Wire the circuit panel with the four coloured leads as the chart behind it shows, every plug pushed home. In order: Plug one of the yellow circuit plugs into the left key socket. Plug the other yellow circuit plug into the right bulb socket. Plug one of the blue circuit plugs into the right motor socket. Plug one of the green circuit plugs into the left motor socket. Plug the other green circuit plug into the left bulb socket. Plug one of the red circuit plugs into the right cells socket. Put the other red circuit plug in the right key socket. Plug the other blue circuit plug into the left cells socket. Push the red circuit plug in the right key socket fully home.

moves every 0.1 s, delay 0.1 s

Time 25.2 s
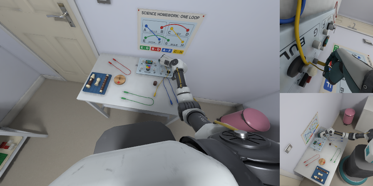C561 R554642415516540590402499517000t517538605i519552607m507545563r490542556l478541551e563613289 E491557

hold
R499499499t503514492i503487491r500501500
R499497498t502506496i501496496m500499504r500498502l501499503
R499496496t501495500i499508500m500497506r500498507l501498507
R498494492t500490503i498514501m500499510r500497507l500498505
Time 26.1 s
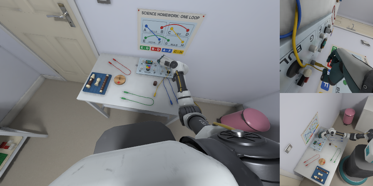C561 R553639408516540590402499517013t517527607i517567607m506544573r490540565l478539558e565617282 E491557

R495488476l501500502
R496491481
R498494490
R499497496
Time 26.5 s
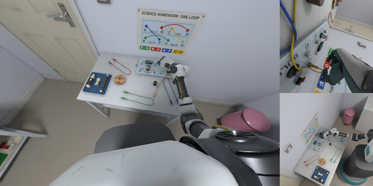C561 R552636401516540590402499517012t517528606i518567608m506543574r490540566l479539560e567620275 E491557

R499498499
hold
hold
R496495490497501501500t500497500i500502500
R493491480493501502500
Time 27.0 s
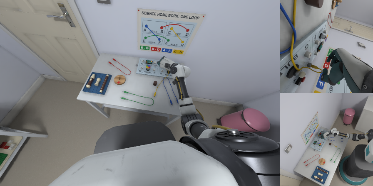C561 R551635400516541590402499518013t517527606i518567608m506543574r490540566l479539560e567620274 E491557

R489489470486503505500
R488489466479504508500
R488491463475506510500
R488493461473506510500
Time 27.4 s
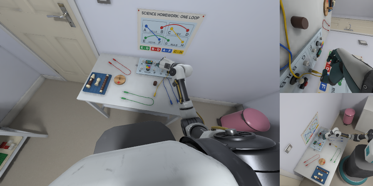C561 R547633387515563577403495523016t517525606i518569608m506543574r490540566l479539560e567622270 E491557

R487496461473506510500
R486496461473506510500
R486499460473506510500
R486501459472505510500
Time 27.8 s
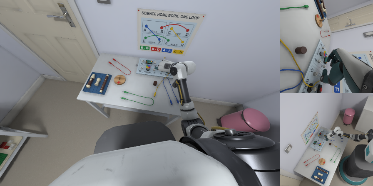C561 R542633371510587549406492533016t517525606i518569608m506543574r490540566l479539560e567622269 E491557

R486504459472505511500
R486505460472506511500
R486509460473506511500
R486512461473506510500
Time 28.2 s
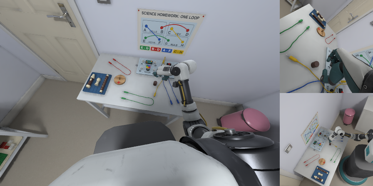C561 R536636354499599515410493543016t517525606i518569608m506543574r490540566l479539560e570621268 E491557

R487518462473505510500
R488521465473505510500
R491525472475505510500
R493524480480505508500
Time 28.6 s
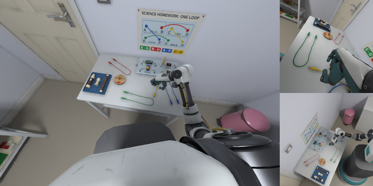C561 R532644340485597480414498551016t517525606i518569608m506543574r490540566l479539560e572622265 E491557

R496523488487503505500
R497520493493502503500
R498512497
hold
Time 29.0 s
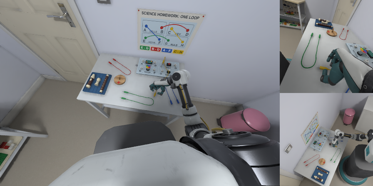C561 R530652336479593468416500554016t517525606i518569608m506543574r490540566l479539560e571623263 E491557

hold
hold
R500505500t500505500i500495500
R500511500
R499514499i500495500
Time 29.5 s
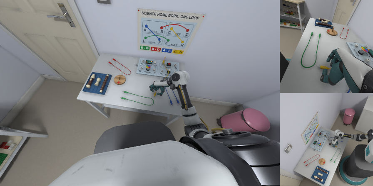C561 R530655336479593468416500554011t517528607i518565608m506543574r490540566l479539560e570623263 E491557

R499511499t500502500i500495500
R499507499i501495500
R500503500t500497500i501495500
Ri501495500
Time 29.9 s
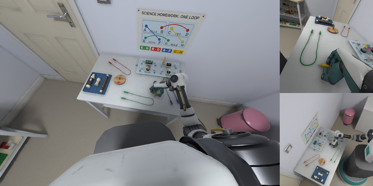C561 R530658336479593469416500554007t517530607i518560608m506543574r490540566l479539560e569623262 E491557

R499499499i500495500
R499499499i500495500
Ri501494500
Rt500501500i500499499
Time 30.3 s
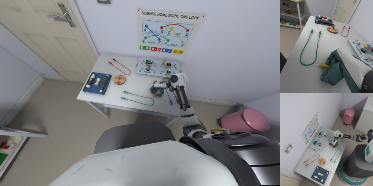C561 R530659336479593469416500554007t517527607i519555609m506543574r490540566l479539560e569624262 E491557

Rt500504499i500497498m500501500l500500499
Rt501507498i501495497m500500497r500500497l500500497
Rt501509497i502493496
Rm500500497r500500497
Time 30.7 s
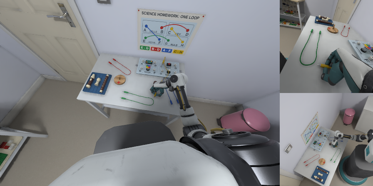C561 R530659336479593469416500554001t519532606i520553608m506543572r490540564l479539557e569624262 E491557

Rt500507497i501491496m501500497r500500497l501501498
Ri500491495m501500497l501501498
Rt499506496m500500497r500500497l501501498
Rm500500497r500501497l500500498
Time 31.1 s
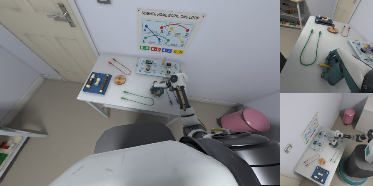C561 R530658336479593469416500554001t519533607i520554609m507543568r490540561l479540555e569623262 E491557

hold
R499493497502499500500t500509495i502487492m500500497r500501498l500500498
R499481493505497501500t500509494i502486491r500501498l500501498
R503468488512494502500t500510494m500501498
